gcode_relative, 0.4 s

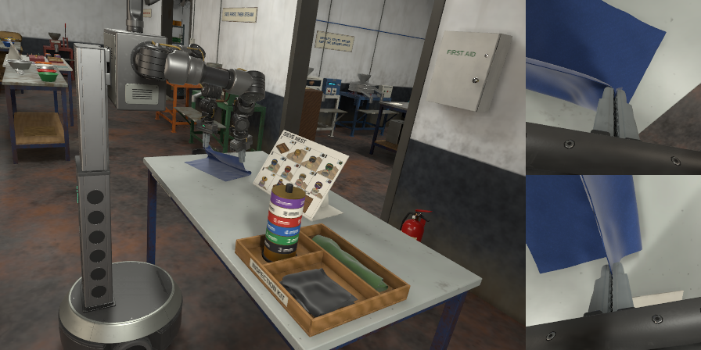R 558 -15 95, 23 18 -96, 89 36 28, 2. L 455 230 102, 0 0 -100, -49 87 0, 3. Base. Camera -228 -1581 654, 47 81 -34, 88 -46 12

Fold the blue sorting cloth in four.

T1 G91 G1 X-23.3 Y-10.6 Z-19.6 A2.7 B-5.0 C0.4 S4.6
T2 G91 G1 X-24.0 Y-9.8 Z-19.7 A0.0 B-0.1 C-2.2 S0.0
